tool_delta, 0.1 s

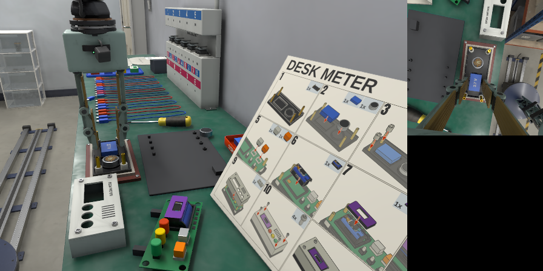R -226 291 663, 0 100 0, -95 0 -33, 46. Base. Camera 346, 1 40 92, 100 -1 0

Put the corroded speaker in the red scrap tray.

R509500475500500500500 B500500500
